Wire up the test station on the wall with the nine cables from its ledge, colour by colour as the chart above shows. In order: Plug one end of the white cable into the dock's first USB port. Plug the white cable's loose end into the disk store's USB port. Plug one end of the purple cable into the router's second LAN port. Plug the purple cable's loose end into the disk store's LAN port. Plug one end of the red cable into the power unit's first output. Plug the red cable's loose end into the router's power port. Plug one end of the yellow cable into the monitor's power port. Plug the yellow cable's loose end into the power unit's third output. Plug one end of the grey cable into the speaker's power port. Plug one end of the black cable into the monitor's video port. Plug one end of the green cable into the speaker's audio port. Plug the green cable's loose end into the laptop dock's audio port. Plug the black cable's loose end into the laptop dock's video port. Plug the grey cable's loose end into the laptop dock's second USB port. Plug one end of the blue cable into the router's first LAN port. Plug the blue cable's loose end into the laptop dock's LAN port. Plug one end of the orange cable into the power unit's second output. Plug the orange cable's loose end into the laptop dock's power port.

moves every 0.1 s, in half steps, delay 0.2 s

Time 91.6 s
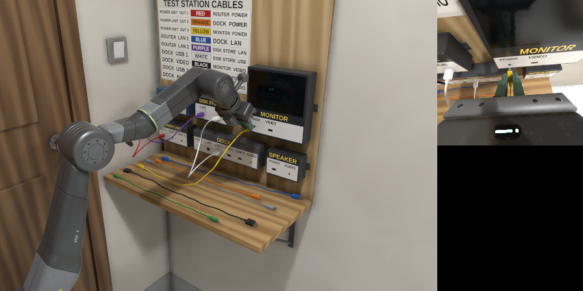C522 R526599533544571556579499439011e424582453

hold
hold
R500498503
R502498507502502501500
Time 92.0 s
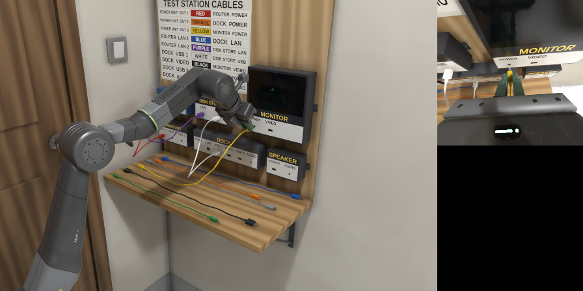C522 R526599533544571555579499438011e424582453

R503500508
R505498507
R505498507
R506498508
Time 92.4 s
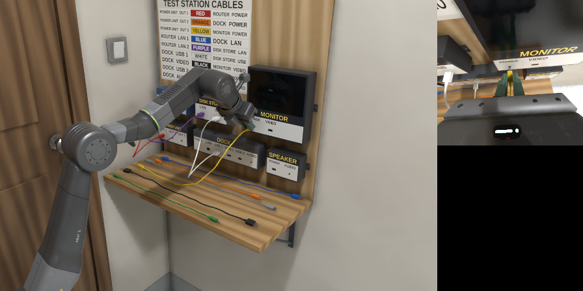C522 R527599534544571555578500438011e426583454

R508498509
R506498511
R508498512
R511498515503500497500
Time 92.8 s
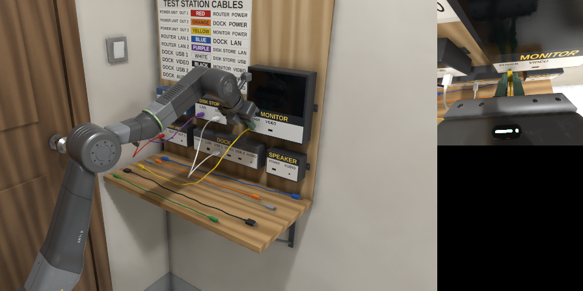C522 R528599535543572555578500438011e428585456

R512498516
R500500500500500500500
R500500500503500497500
hold
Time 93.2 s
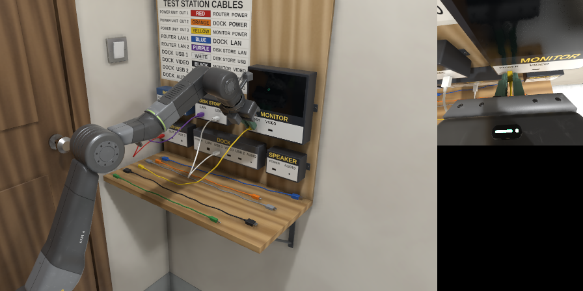C522 R529599536543572554578500438011e429585457

hold
hold
hold
R498498499
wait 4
R498498499500500500515
hold
hold
hold
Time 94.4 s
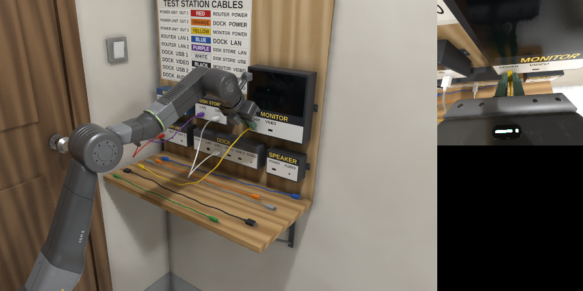C522 R529599536543571555578500438011e428585457

hold
hold
R495494496
R491488492
R476478485501498498500
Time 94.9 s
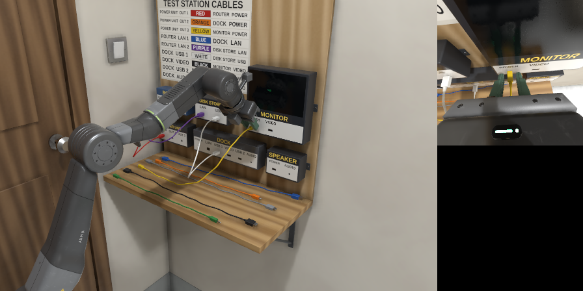C522 R529599536544571555578500438026e428585456

R454472476501494498500
R429472475500488500500
R408482481500484500500
R396492489500480500500
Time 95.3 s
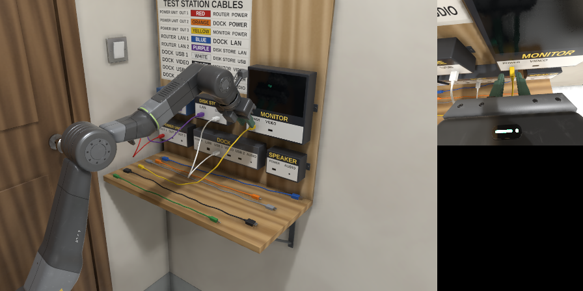C522 R524595533543571556580500440026e423582453

R389496491500478500500
R387500492500478500500
R387500492500478500500
R387500492499478502500
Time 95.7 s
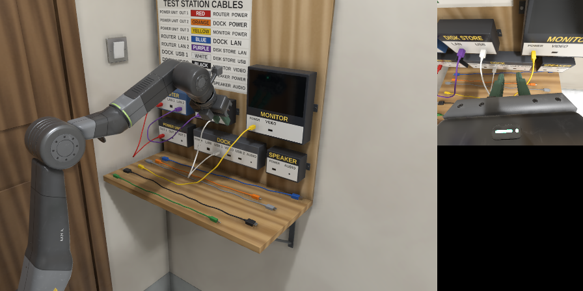C522 R502593531535570562587500451026e409576441

R387498492499478502500
R390504495499478502500
R399518500500478500500
R413538509500478500500
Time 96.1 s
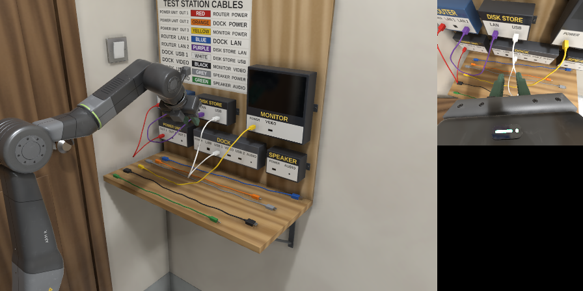C522 R478593530525570567594499466026e396573429

R426560518499478502500
R438576526499478502500
R443584530500478500500
R444588531502478501500
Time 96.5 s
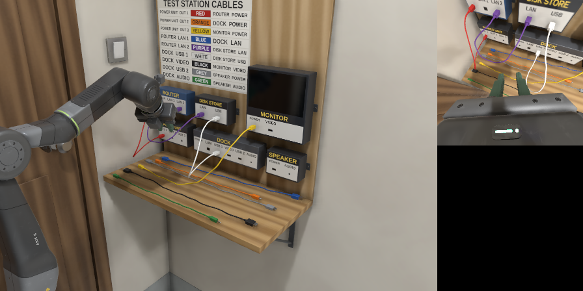C522 R457603532512571570599499484026e390573421

R444588531502480501500
R447588531500480500500
R445588529500478500500
R447588533500478500500
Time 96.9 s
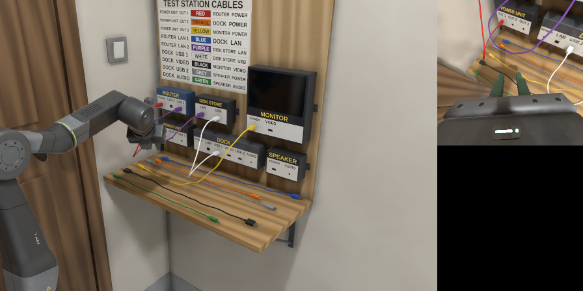C522 R446620539502570571600500497026e391573421

R446582541500478500500
R450574552500478500500
R458560564500478500500
R467544577500480500500
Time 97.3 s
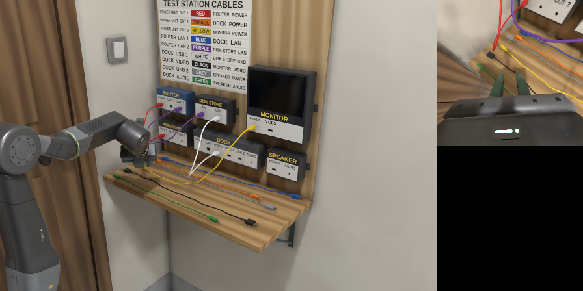C522 R435639547491570570599499513026e393573428

R482528585500484500500
R495512585500488500500
R502498576502492501500
R503494558
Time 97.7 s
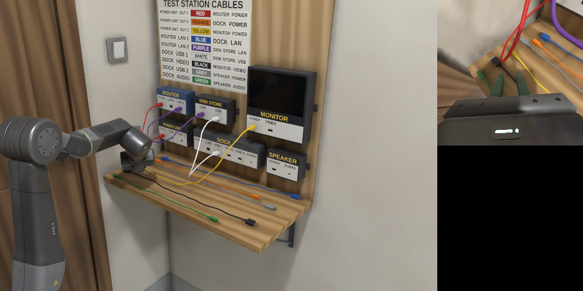C522 R428650563481571568596499528026e399575445

R500492537
R498494517
R499496504
R500498500500500500500
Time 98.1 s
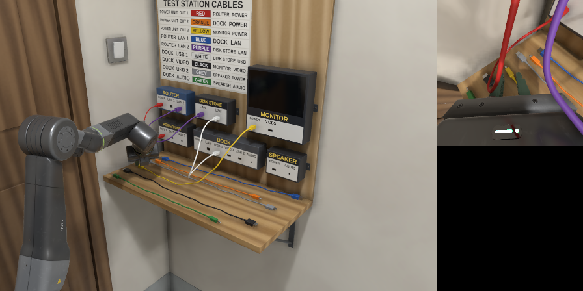C522 R428649577478571568595499531026e402579457

hold
hold
hold
R498500499500496500500
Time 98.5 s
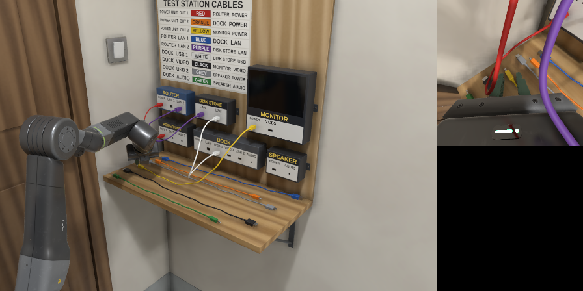C522 R428649577478571567595499531026e402579457

R499504502500490500500
R498508506500486500500
R493510508500482500500
R491514511499484502500
R494516510499486502500
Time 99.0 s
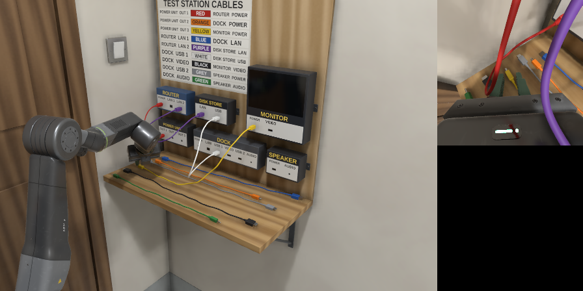C522 R428651578473571565592499539026e404580461

R493512508
R496510505500496500500
R496506502
R499504502
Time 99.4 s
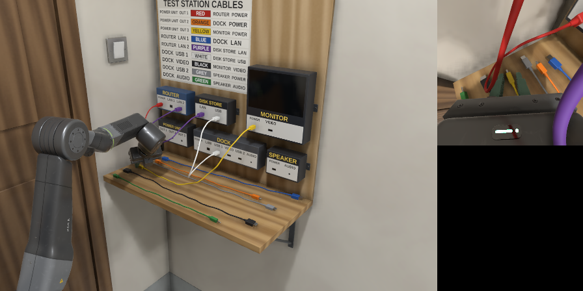C522 R426654581467571562589500546026e405582464

hold
hold
R500498497503500500474
hold
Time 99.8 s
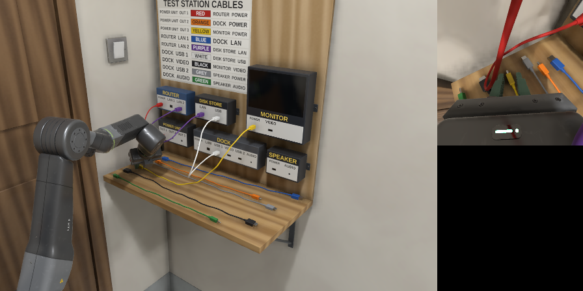C522 R426655581467571562588500547026e405582465

R500496497500500500500
hold
R500498500
hold
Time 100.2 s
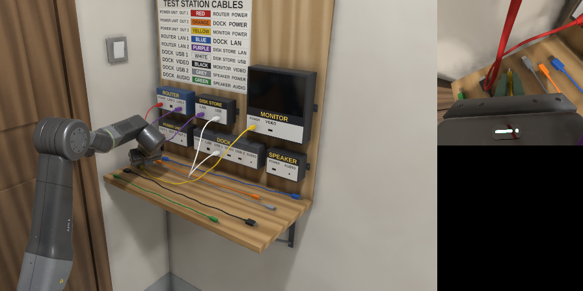C522 R426655581467571562588500547011e405582465

hold
hold
hold
hold
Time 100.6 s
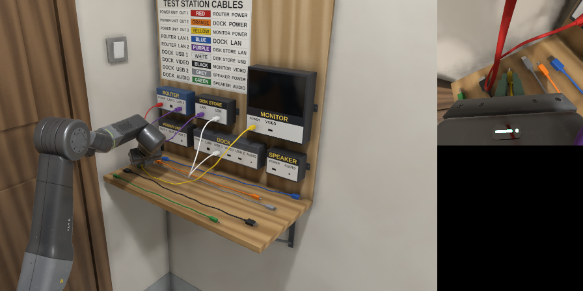C522 R426655581467571562588500547011e406582465

hold
hold
hold
R499488492500502500500
R499476483500504500500
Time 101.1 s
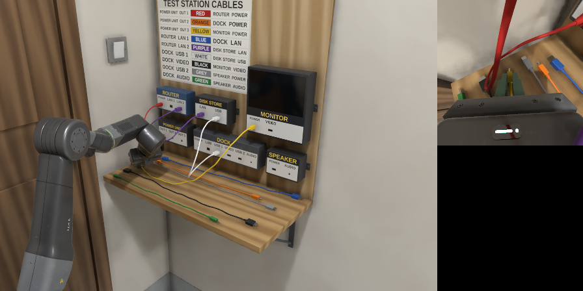C522 R426655581467571562588500547011e406582465

R497462463500512500500
R493458444500520500500
R489458424500528500500
R490462417500536500500
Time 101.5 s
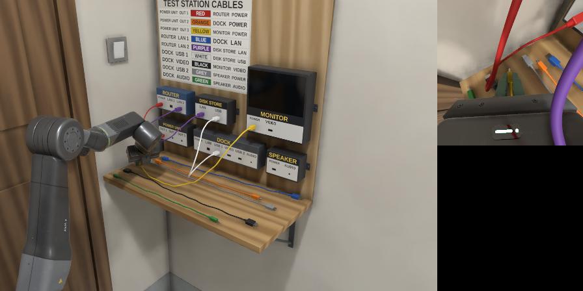C522 R426649576471571564591500541011e404580460

R503462423500538500500
R518462436498538499500
R535464459498538499500
R547468480500538500500
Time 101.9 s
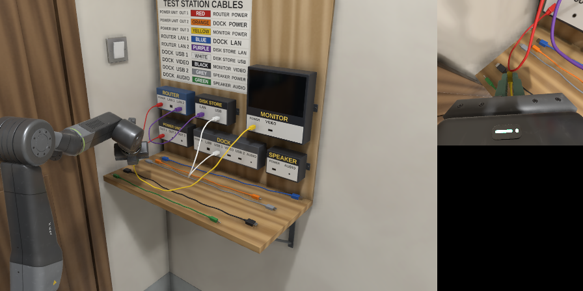C522 R425641560488571570599500516011e396574439

R553476506500538500500
R553484528500540500500
R554490542500540500500
R556492549501540498500
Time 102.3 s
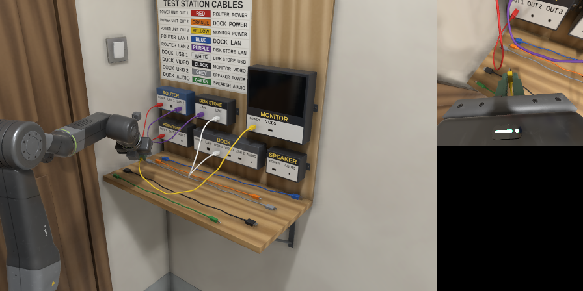C522 R435635557508571570599500488011e394573432

R555492550501538498500
R553492552501538498500
R553490552501538498500
R549490553501534498500
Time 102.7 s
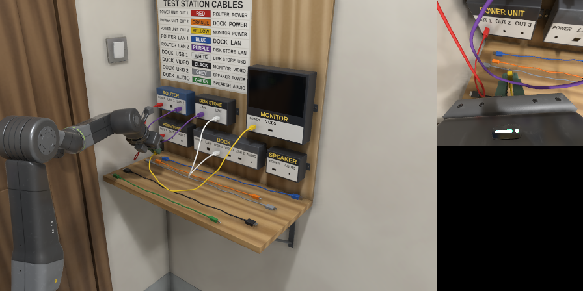C522 R447633568528571564592500460011e396575444

R545492552500526500500
R540494545500518500500
R529496533503510500500
R517496520
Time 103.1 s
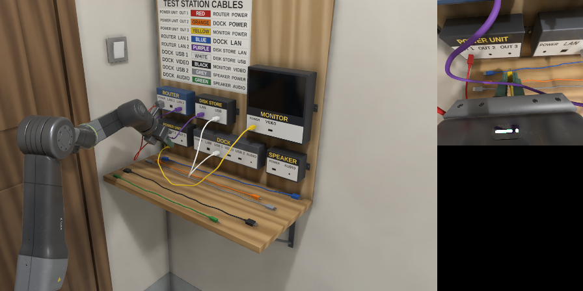C522 R457632579542571556580499440011e399579460

R508496507
R503498500500500500500
hold
hold
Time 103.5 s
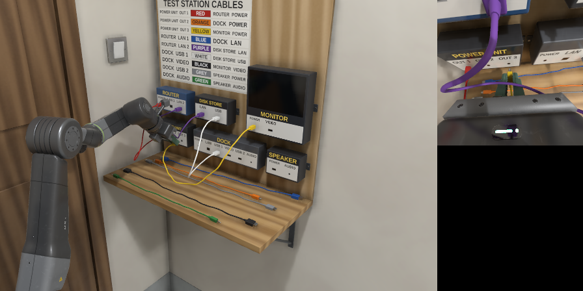C522 R461632583544571556578500438011e401582466

hold
hold
hold
hold
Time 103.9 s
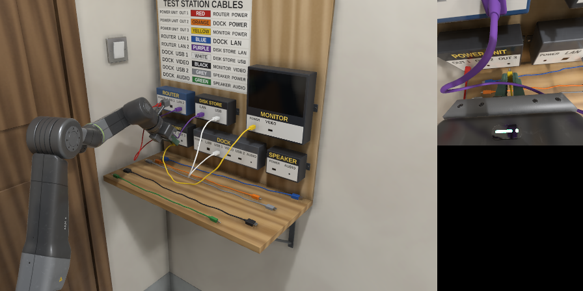C522 R461632583544571555578500438011e401582466

hold
R500496500
R503496503
R505498507501500498500
R506498508
R506498508
R508498507
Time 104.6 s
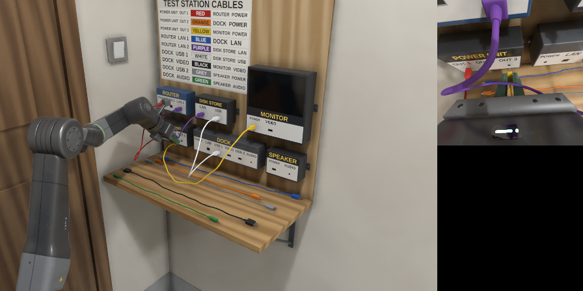C522 R462632585544570556578500438011e401583467

R508498507
R508496507
R509496508
R509496511
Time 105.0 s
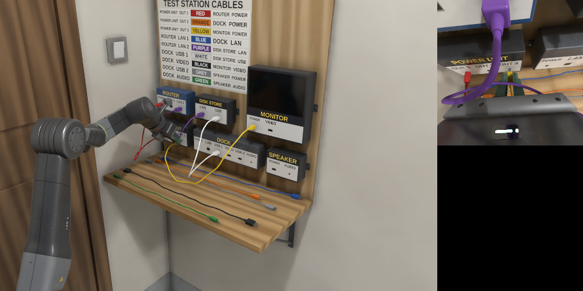C522 R463632586544571555578500438011e402584470

R511496512
R512498513
R512496513504498498500
R501498498500500500500
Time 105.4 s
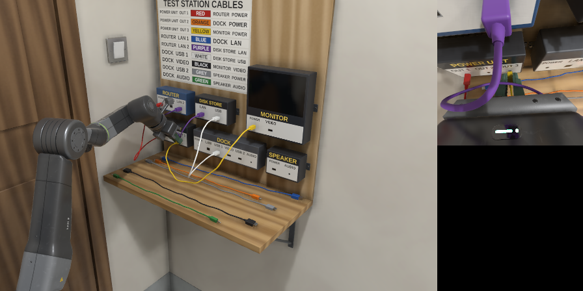C522 R464632588544571555578500438011e403585471

R501498498501500498500
hold
hold
hold
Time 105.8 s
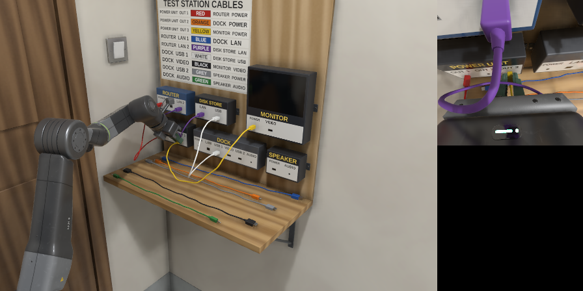C522 R464632588544571555578500438011e403585471

hold
R500498497
hold
hold
hold
R500498497500500500519
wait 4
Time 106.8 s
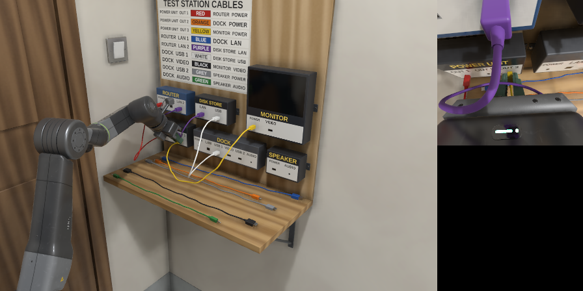C522 R464632588544571555578500438021e403584471

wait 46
R497492495503500500500
R491482486
R478468468
R462458449
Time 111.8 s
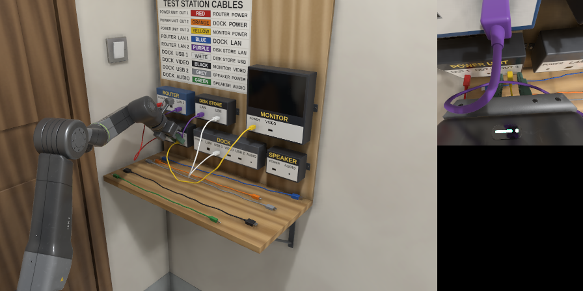C522 R464631587544570556578500438030e402584469

R450452433
R442454423
R437464416500504500500
R434476414500510500500
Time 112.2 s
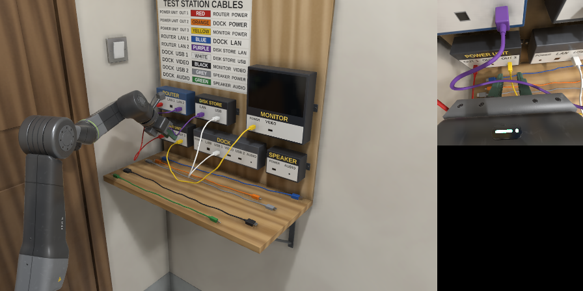C522 R456623578544570556579500438030e398579459

R439490412500516500500
R443500410499522502500
R464510413499526502500
R496518417500526500500
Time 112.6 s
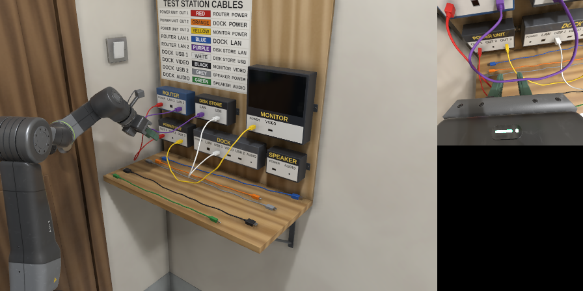C522 R441618558549569553573500431030e392573436

R534524421500528500500
R564528426499528502500
R580532426499526502500
R580530424500526500500
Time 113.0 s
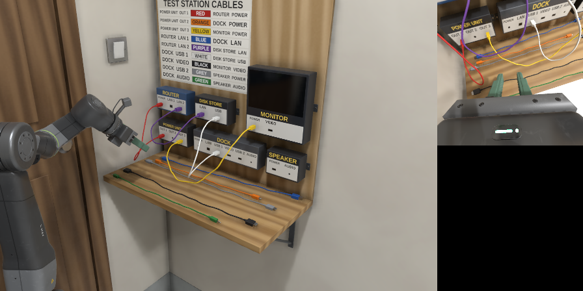C522 R442622540559569542558501418030e391573426

R575530420500528500500
R572530417500528500500
R578530422500526500500
R584530430500526500500
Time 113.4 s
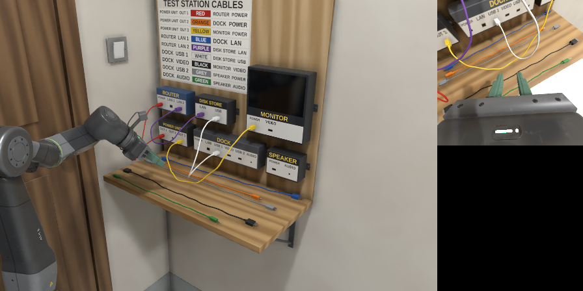C522 R457628525564570531543501410030e391572422

R591530441500526500500
R596530448500526500500
R596530448498526499500
R594530444498526499500
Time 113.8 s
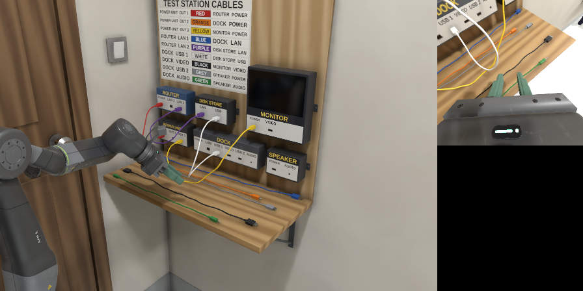C522 R475635510569570519525502403030e391572422

R590532443500526500500
R590534446500528500500
R592538458500528500500
R595540476500526500500
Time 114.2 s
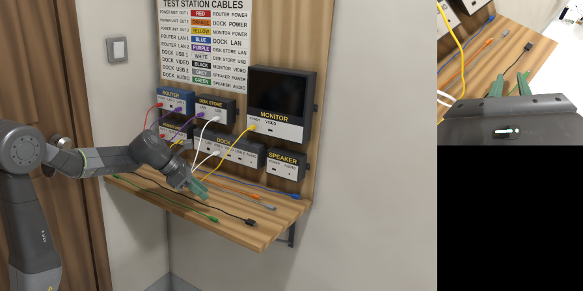C522 R495642498571570505506501400030e396573430

R594530502498526499500
R591518526498526499500
R588508548501524498500
R585500558501522498500
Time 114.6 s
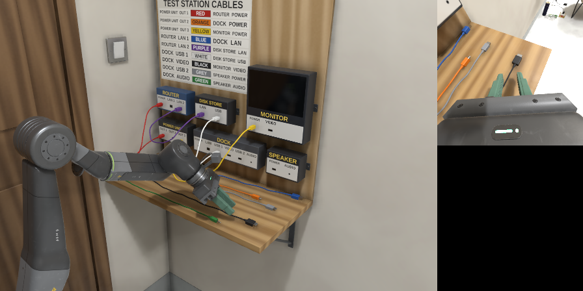C522 R515649492570571491485501401030e409576442

R576494553500514500500
R567494542500508500500
R548492524
R530494508
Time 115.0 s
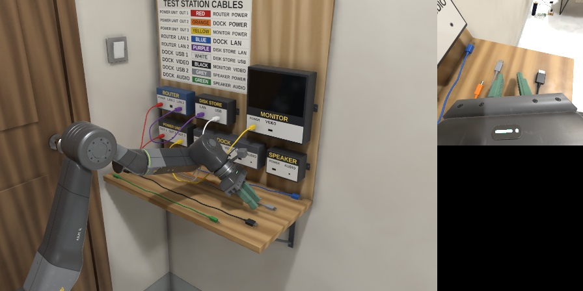C522 R533650503567571480470501405030e425585459

R514494499
hold
hold
hold
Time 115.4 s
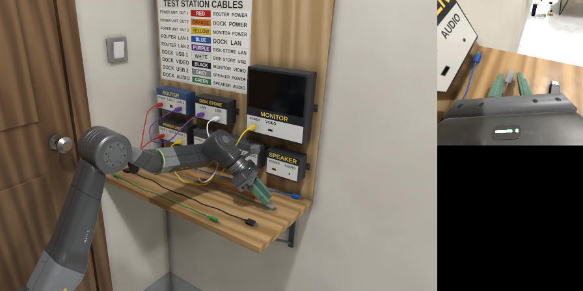C522 R541649506567571479469501405030e431589463

hold
hold
R499502502
R499508502498500499500
